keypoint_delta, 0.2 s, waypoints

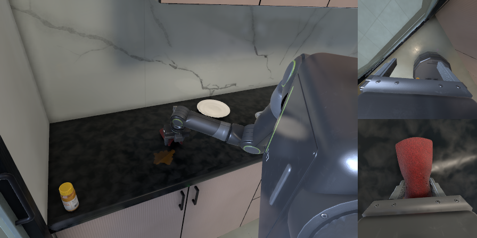R 27 678 776, -9 94 33, 97 0 25, 62. L -165 758 124, 0 100 0, 34 0 94, 110. Camera 1512, 4 57 82, 100 -8 0

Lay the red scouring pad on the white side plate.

R501501501509500502490500496 L500500501500500499500500499
